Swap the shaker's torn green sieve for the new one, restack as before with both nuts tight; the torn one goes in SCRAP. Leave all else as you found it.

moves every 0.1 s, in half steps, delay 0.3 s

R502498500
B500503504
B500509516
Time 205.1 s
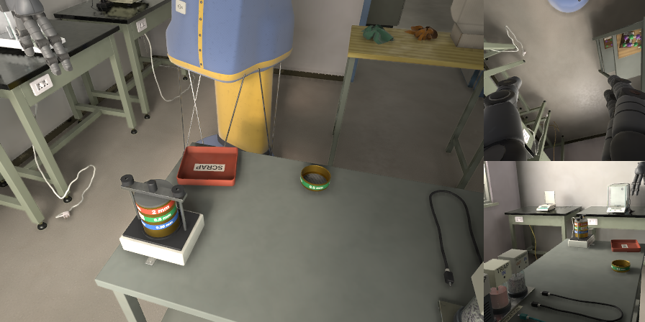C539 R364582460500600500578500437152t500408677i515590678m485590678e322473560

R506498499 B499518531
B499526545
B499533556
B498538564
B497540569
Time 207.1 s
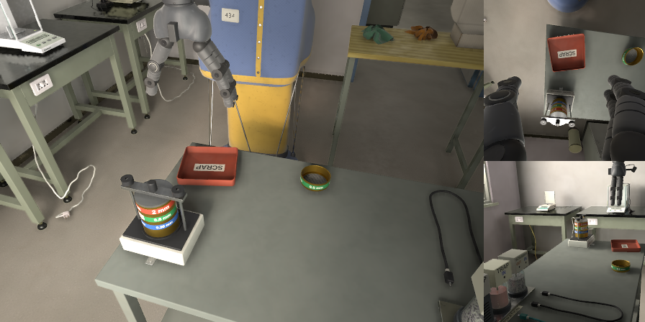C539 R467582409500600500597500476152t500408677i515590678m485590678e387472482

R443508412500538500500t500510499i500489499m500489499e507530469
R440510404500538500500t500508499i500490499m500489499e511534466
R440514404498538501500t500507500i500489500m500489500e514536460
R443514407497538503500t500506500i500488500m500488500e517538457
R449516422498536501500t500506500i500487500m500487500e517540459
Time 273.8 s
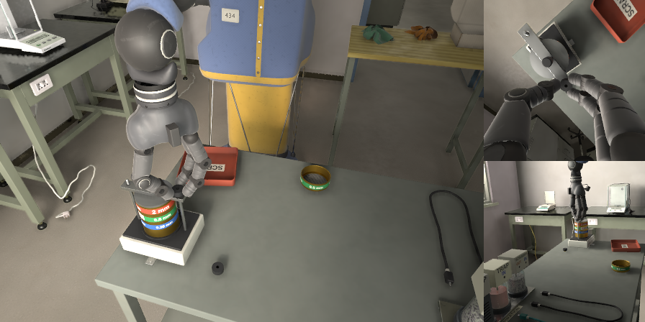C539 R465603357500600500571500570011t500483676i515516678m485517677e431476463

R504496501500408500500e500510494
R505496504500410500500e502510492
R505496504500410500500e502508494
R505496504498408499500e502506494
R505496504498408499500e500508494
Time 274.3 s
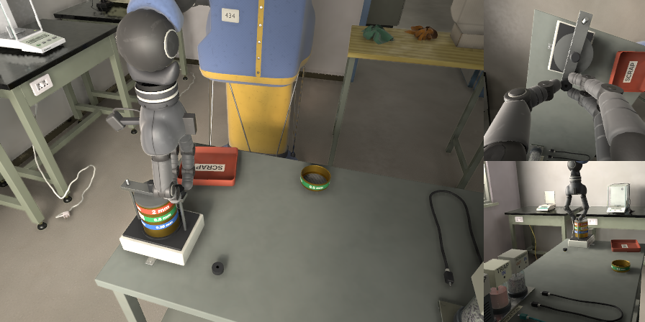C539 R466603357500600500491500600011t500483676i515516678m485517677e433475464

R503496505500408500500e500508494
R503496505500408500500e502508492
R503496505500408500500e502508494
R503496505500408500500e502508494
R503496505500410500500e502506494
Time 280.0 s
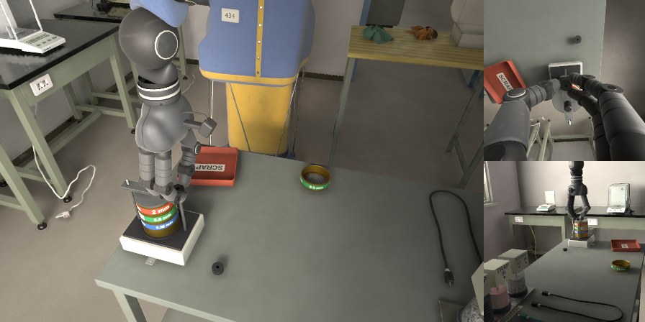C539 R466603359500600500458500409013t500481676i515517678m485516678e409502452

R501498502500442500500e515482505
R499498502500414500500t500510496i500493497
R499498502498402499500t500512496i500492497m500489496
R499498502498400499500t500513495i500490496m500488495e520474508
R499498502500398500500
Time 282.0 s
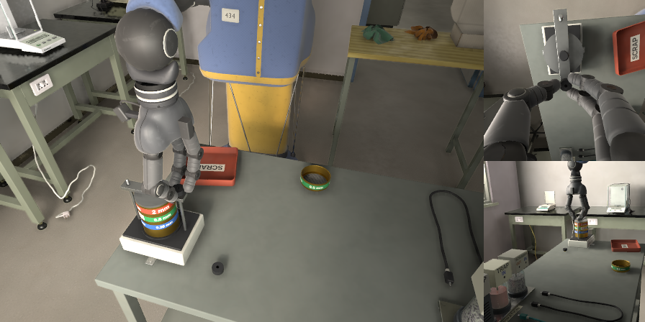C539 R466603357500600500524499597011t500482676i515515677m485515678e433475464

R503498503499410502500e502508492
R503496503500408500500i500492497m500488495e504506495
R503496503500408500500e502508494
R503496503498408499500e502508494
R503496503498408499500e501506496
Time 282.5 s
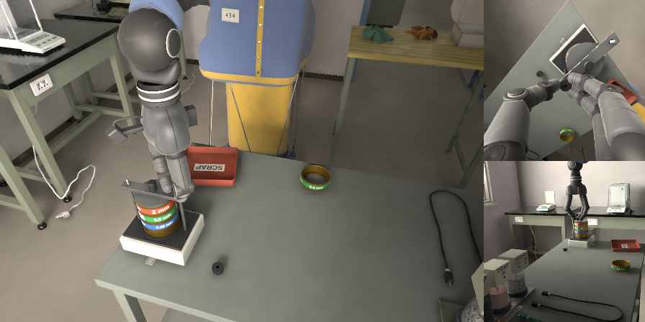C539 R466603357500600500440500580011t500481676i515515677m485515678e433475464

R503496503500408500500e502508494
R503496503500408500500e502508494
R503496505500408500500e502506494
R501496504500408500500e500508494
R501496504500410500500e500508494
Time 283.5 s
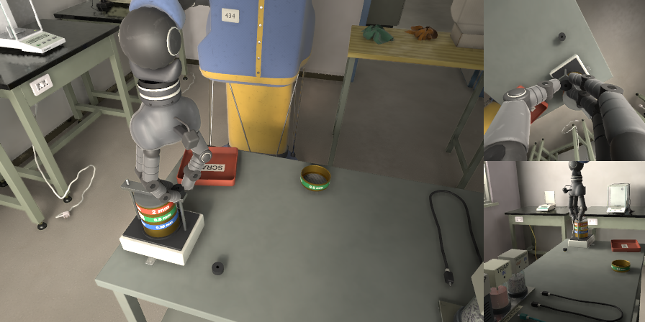C539 R466603358500600500422500438012t500481676i515516677m485515678e432474465

R501494502500512500500t500495500i500505500m500507500
R502494501500520500500t500493500i500509500m500510499
R502494501499538502500t500495500i500509500m500508500
R502496501501558502500i500505500m500504500
R504496499500580500500i500501500
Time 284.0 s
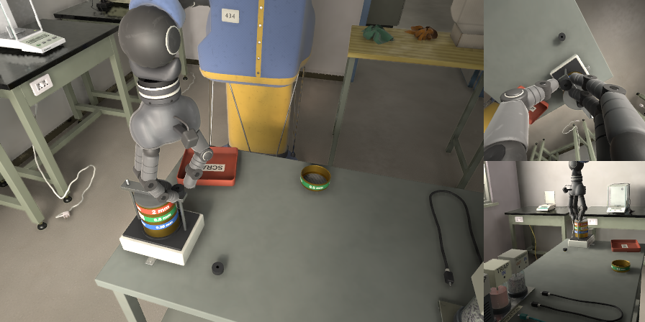C539 R467602358501600500416500446024t500475676i515522678m485522678e431475464

R504496499500596500500
R502494499500602500500
R502494499500604500500
R502494499502604501500
R500496500502604501500
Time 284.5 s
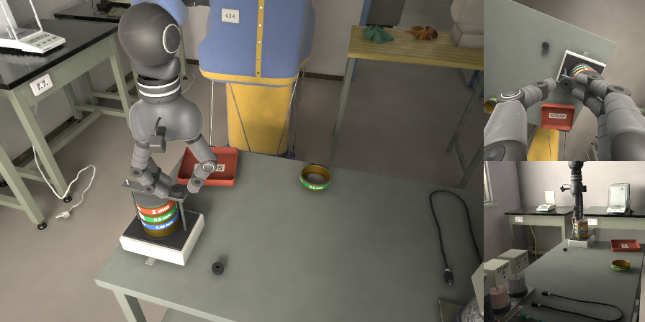C539 R467602358500600500402500521031t500473676i515526677m485526678e424482461

R500498500500604500500
R500496500500604500500
R500498500502604501500
R502498501502602501500
R499498502501600502500
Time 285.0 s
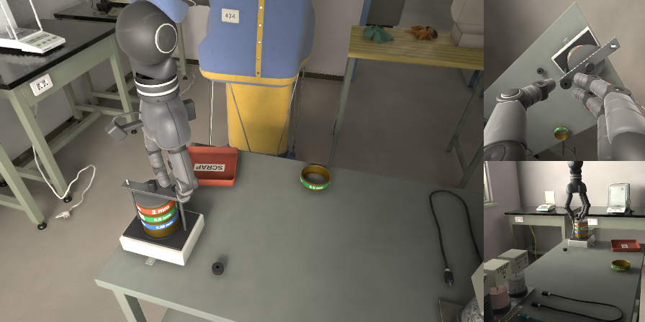C539 R466601357501600499466501594031t500473676i515526677m485526678e415492456

R499498504501598502500
R501498502500598500500e490532486
R499498502500598500500
R499498504500598500500
R501498504500600500500
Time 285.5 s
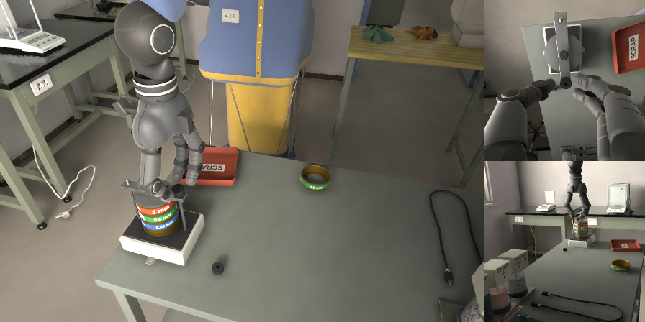C539 R466601357500600500558500582031t500473676i515526677m485526678e410501453

R503498505502598501500e499526489
R503498503502594501500e504516493
R503500503500594500500e504508495
R503500505500594500500e503506497
R503500505500594500500e501508496
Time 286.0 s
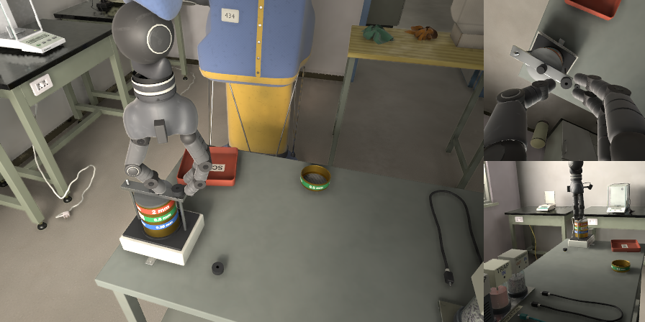C539 R465601358500600500600500502031t500473676i515526677m485526678e407507451

R503500503500594500500e504508495
R503500503500594500500e504508495
R503500503500594500500e504508495
R501500502500594500500t500505500i500496500m500495500e504508495
R498500501500594500500t500511500i500489500m500489500e501508496
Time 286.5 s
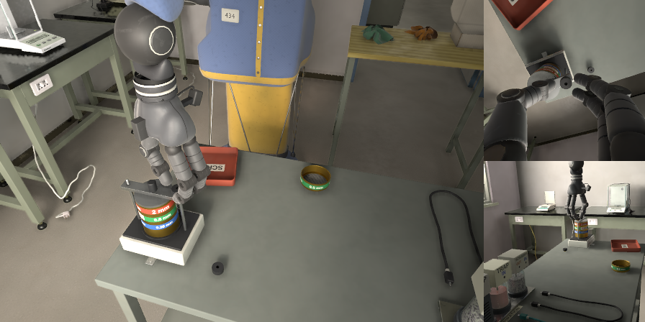C539 R465602358500600500563500423031t500473676i515526677m485526678e407508451

R497502503500594500500m500489500e501506498
R497500503500582500500t500503499i500498500m500498499e505490504
R499500504500568500500t500506497i500497498m500497498e510474509
R499500504500548500500t500511495i500492497m500494497e510478507
R499498504500528500500t500513495i500491497m500492497e507488504
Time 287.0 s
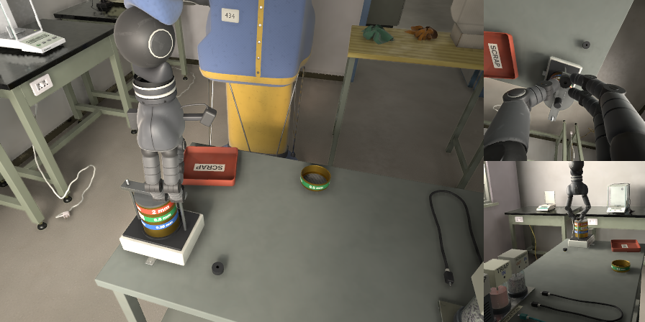C539 R465603359500600500482500402016t500480677i515520678m485517678e407506451

R499500502500512500500t500513495i500490497m500493498
Ri500489497
hold
Ri500488497m500498500
Ri500488496
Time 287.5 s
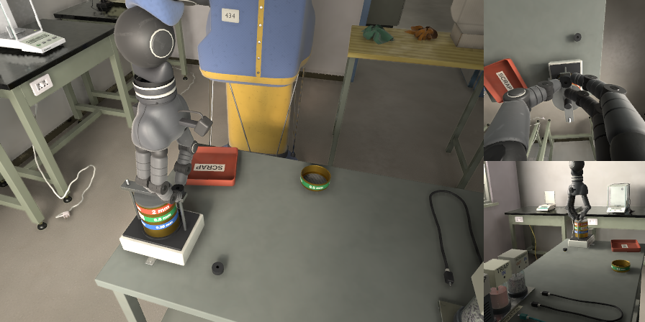C539 R465603359500600500458500409010t500482675i515520677m485509674e408502453

hold
R498498501500498500500
R498498499500486500500e510490501
R496500499499468502500
R497498497499438502500e520482504
R495498494500412500500
R498498493500400500500e527476506
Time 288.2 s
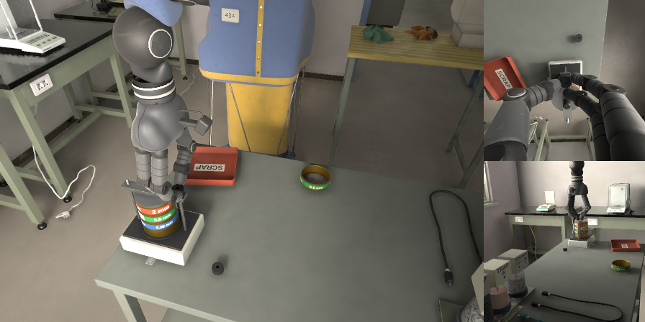C539 R465603359500600500468500405009t500482675i515519678m485508674e409500454

R499498491498396499500
R500498492498394501500e534474506
R502498492499394502500e539472508
R504498493500392500500e539472508
R506498494498392499500e539472508
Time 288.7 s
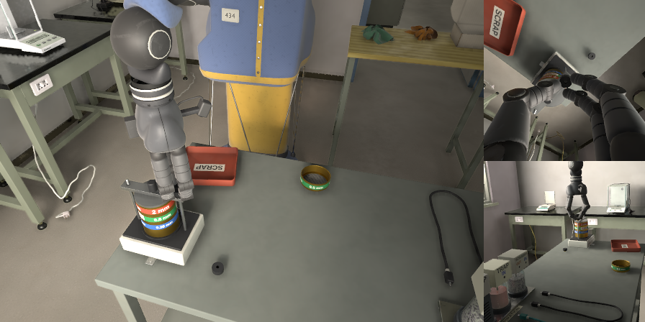C539 R464603357500600500556500417009t500482675i515519677m485508674e415492456

R507498496498392501500e539472510
R509498499498392501500
R509498499500392500500
R510498501500392500500e545474512
R510498503498394499500e541472515
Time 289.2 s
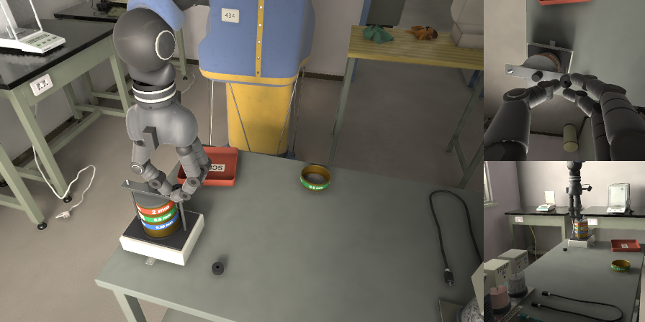C539 R465603356500600500600500503009t500483675i515520678m485508674e425482460

R509498505498398499500t500511496i500486496e533482510
R508498507498402499500e518492503
R508498509498404499500e506498500
R506498508500404500500e499504498
R505498510500402500500e497506497
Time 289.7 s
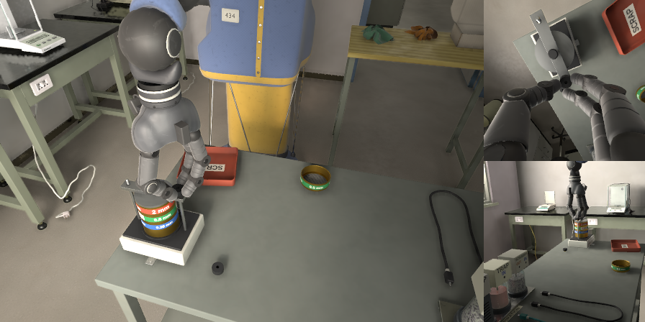C539 R467603356500600500553500585009t500482676i515519678m485508674e435475464

R503498509500402500500e497504497
R501498511500404500500e497504497
R501500511500404500500e496504499
R499500510500406500500e496504499
R497498510500408500500e495504496
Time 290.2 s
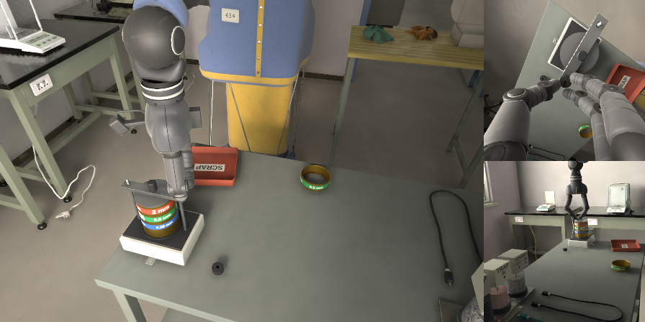C539 R468603358500600500464500593009t500482676i515519678m485508674e434474465

R497500510500408500500e493506496
R496500507500408500500e495506496
R494498506500406500500e495508494
R494500506500406500500e494508494
R493500504500408500500e496510493
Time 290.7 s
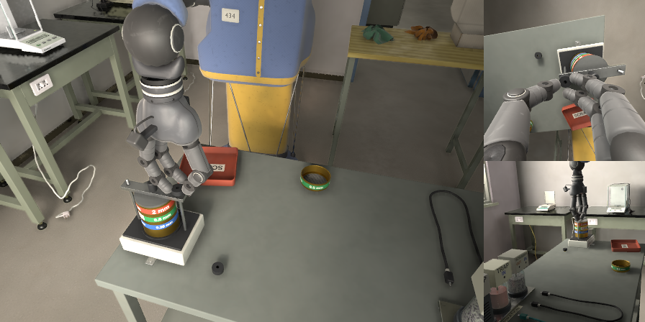C539 R467603359500600499405500531009t500482676i515519678m485508674e433473466

R493498504500408500500e496510493
R493498502500410500500e497512491
R495498503502436501500t500513495i500487495m500499500e495512490
R497496503
R498496501500496500500e494512492
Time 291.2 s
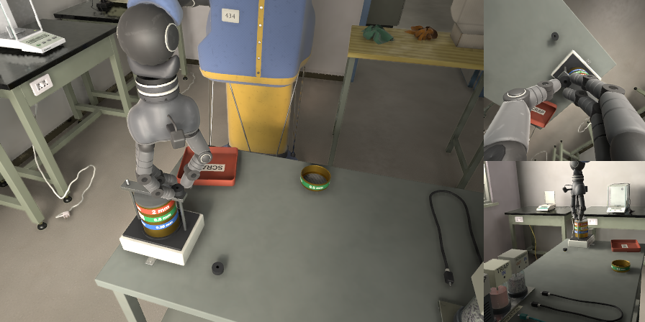C539 R465602359500600499416500446009t500482676i515519678m485508674e432473466

R499496502e494512492
Re498510493
hold
hold
R499494502
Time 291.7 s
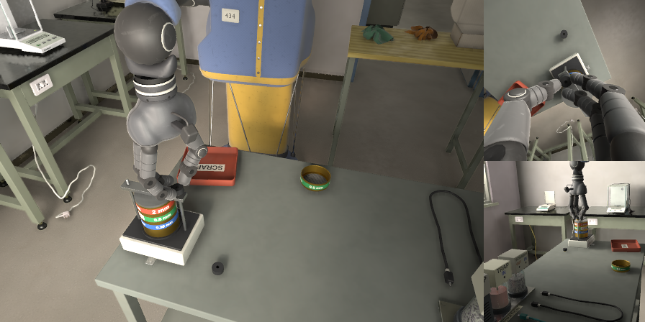C539 R465602360501600500423500436008t500483676i515520678m485507674e430474466

R499490502499500502500e497510491
R499486502e492512491
R499486502t500512496i500485494e492512491
Re497512491
hold
hold
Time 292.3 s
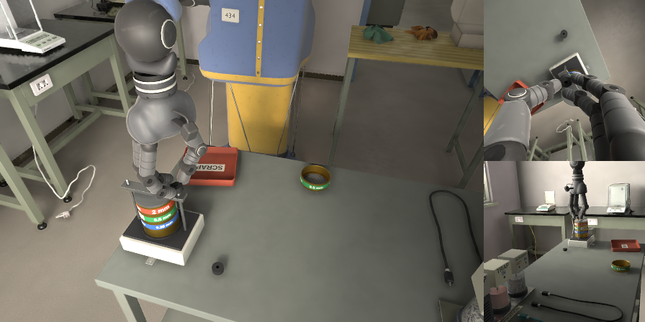C539 R465601360500600500423500436008t500483676i515520678m485507674e428474465

Rt500510496
hold
R504488501500506500500t500509496m500501500
R508478500500512500500
R521482498500534500500e500520485
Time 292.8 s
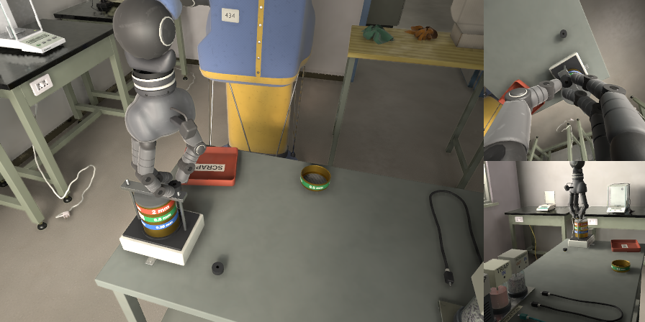C539 R465600360500600500423500436008t500484676i515521678m485507674e428474465

R537494497500562500500e498538472
R544508493500582500500e500548465
R544514493500594500500t500511496i500484494m500499500e504552461
R544518495500600500500i500483494e504556461
R543518496500600500500m500498500e505558462
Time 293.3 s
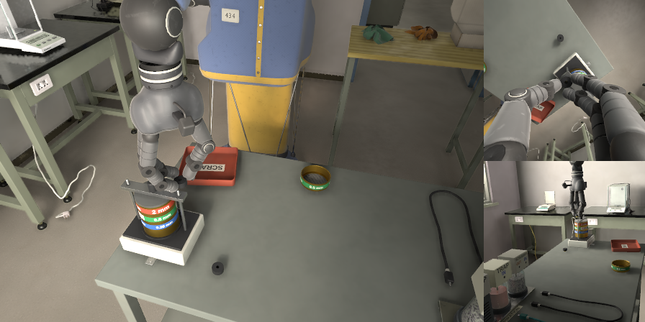C539 R470598359500600500406500467008t500483676i515520678m485508674e427479462

R541520496500600500500m500499500e507560462
R541522496500600500500e509562463
R541524496500600500500
R539526495500600500500t500510496i500485494m500501500
R537528495502600501500
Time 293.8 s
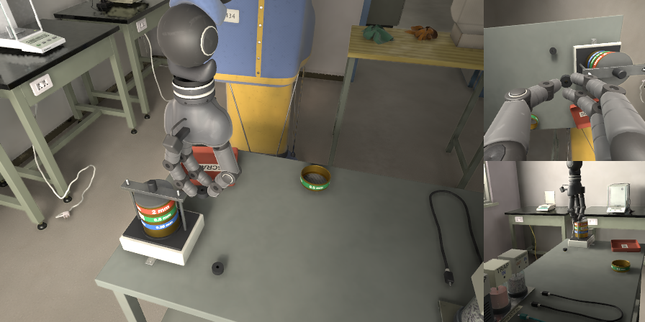C539 R481603357500600500419500558008t500483676i515520678m485506675e427494453

R535530496502598501500t500509497
R532532497499598502500
R528532498499596502500t500510496
R526534497500596500500e515552479
R524536497500596500500
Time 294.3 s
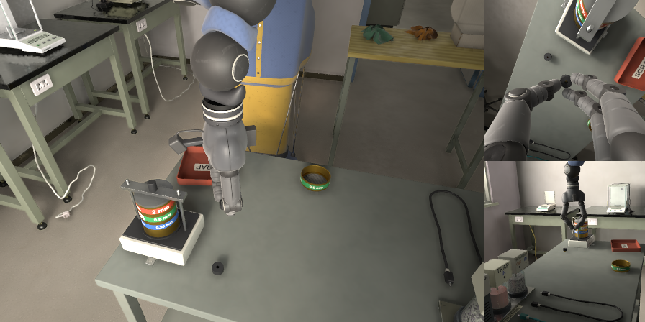C539 R491612355500600500500500600008t500483676i515520678m485507675e430510445

R521536498500594500500
R517540499500594500500
R515540500500594500500
R512542502499594502500
R508542500499584502500e507546490
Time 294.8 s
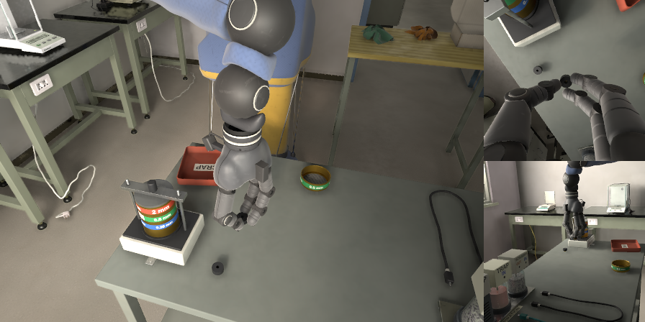C539 R497622354500600500580500560008t500483676i515520678m485507675e431524440

R506544502500560500500e508524494
R504538501500534500500e509514497
R504530501498514499500e509508497
R501520502e505504497
R501506502500500500500
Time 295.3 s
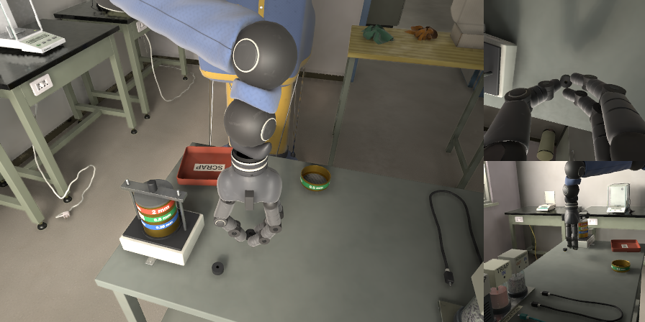C539 R499634354500600500600500492008t500483676i515520678m485507675e432532438

hold
hold
hold
R499498502
R501502502e506500500
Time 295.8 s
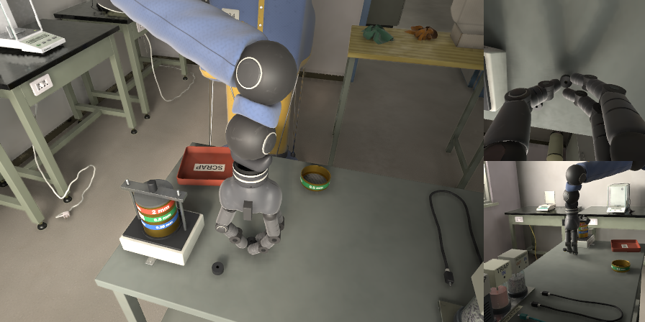C539 R499638354500600500599500489008t500483676i515520678m485507675e433532438

R501504502e508496500
R501504502e508496500
R502504501e510496501
R502504501e510496501
R501498502e507506498
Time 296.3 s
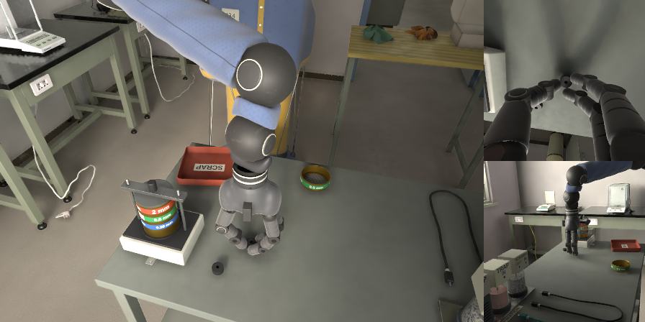C539 R499640354500600500599500489008t500483676i515520678m485507675e433531438

Re503514497
hold
hold
hold
hold
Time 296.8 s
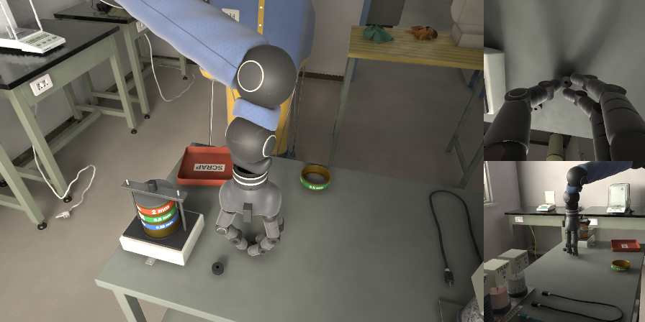C539 R499640354500600500599500489008t500483676i515520678m485507675e433530439

R500498500t500509497i500486495m500499500
Rt500504499i500493498m500499500
Rt500499500i500501500m500501500e508496500
Rt500498500i500502500m500502500
Rt500497500i500503500m500504500
Rt500496500i500503500m500505501
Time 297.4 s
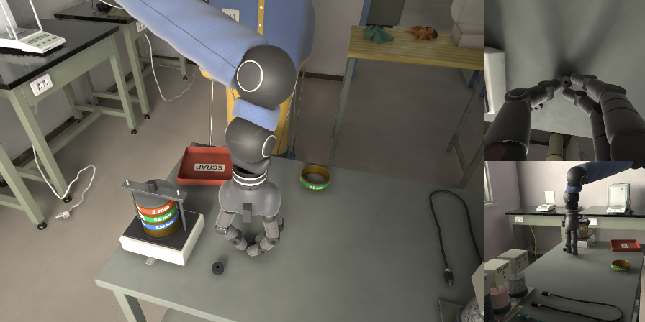C539 R499640354500600500599500489009t500483677i515520678m485507675e433529439

Rt500492500i500507500m500512502
Ri500505500m500513502
Ri500501500m500511502
Ri500498500m500507502
hold
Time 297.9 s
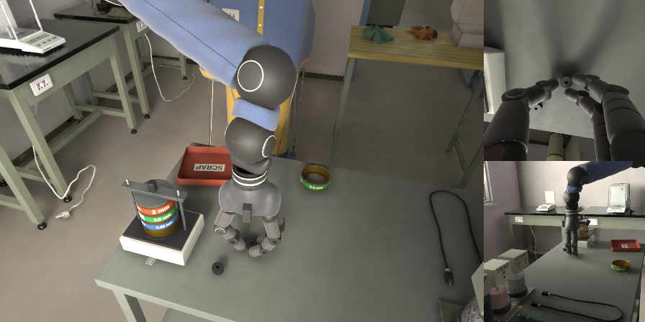C539 R499640354500600500599500489023t500476677i515526678m485515676e433529439

hold
Rm500501500e510494501
Rm500501500
hold
R503496503e508498500
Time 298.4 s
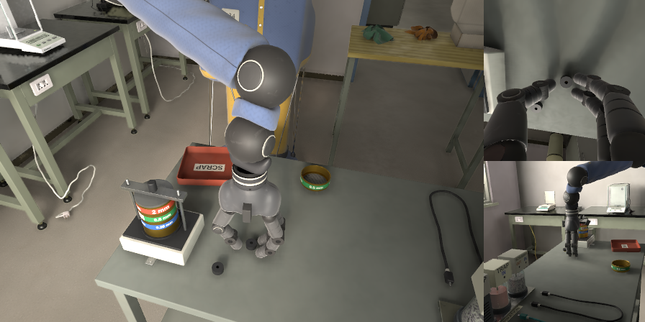C539 R499640354500600500599500489030t500473677i515526678m485524678e434528439

Re510494501
R502486501e513482504
R502474501e513476506
R499450504500488500500e510466509
R494424505500474500500t500502500i500499500m500498500
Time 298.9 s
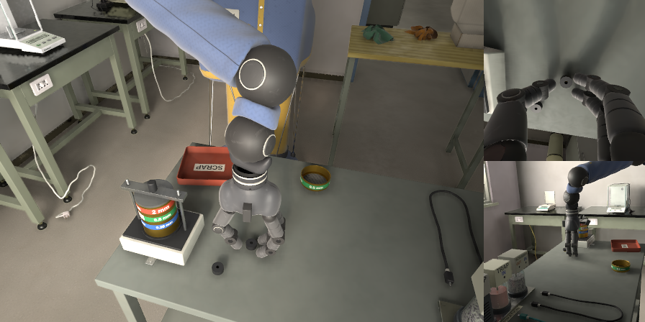C539 R499640354500600500599500489030t500473677i515526678m485525678e435524440

R482404505500460500500
R469394507500446500500t500501500m500499500
R449398509500440500500t500503499i500498499m500498499
R431408512500438500500t500508497i500494498m500494498e474424536
R420422515502438501500t500502500i500497500m500498500e467428540
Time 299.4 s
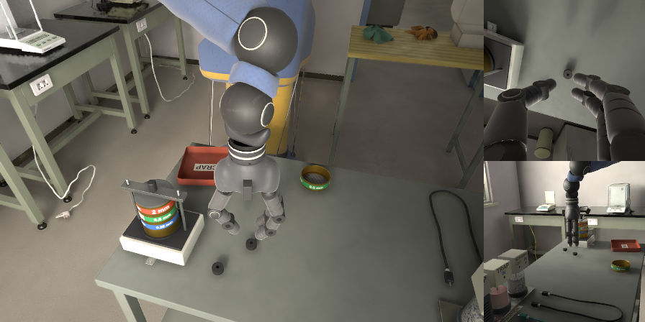C539 R496621354500600500599500513028t500474677i515525678m485524678e434507445

R409434516502438501500t500503500i500498500m500498500e459438540
R403446516500438500500t500497501i500502501m500502501e453448538
R400456518500438500500t500501500i500499500m500499500e449458537
R409468516500440500500t500498501i500500501m500501501e449480524
R424482514501442502500e454496515
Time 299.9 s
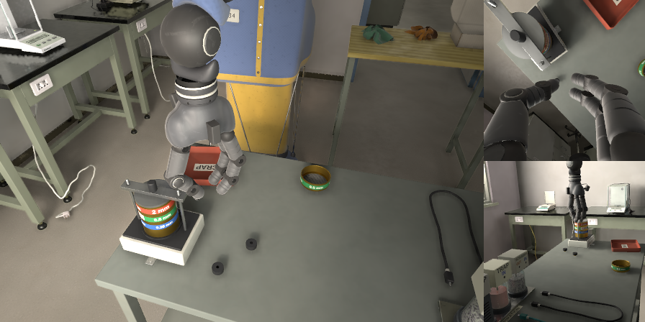C539 R474599358500600500575500566020t500479676i515521677m485521677e421487458

R449498509501454502500e465510504
R474508504499468502500e480516496
R491510503499482502500
hold
hold
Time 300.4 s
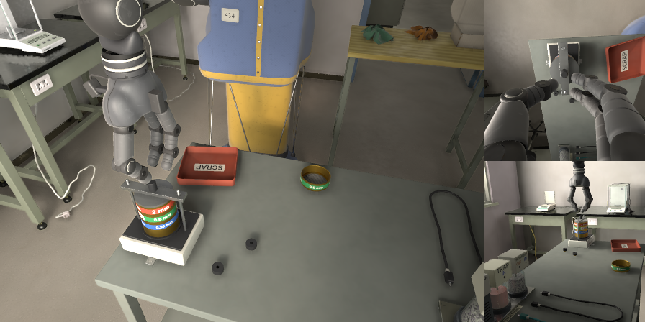C539 R454595361500600500533500594022t500477677i515522678m485522678e408484463

hold
R499506502
R499516502t500504500i500495500m500495500
R499524502t500505500m500494500
R501526502t500505500i500494500
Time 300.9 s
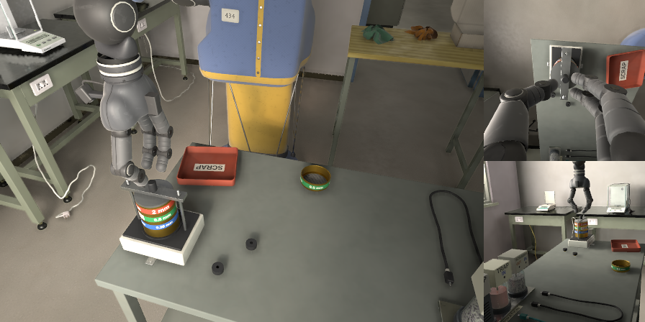C539 R453596361500600500528500596022t500477677i515522678m485522678e408485463

R501522502t500505500i500494500m500494500
R501514502t500505500i500494500m500494500
R501506502t500505500i500494500m500494500
Rt500499500i500494500m500499500
Rt500501500i500498500m500497499
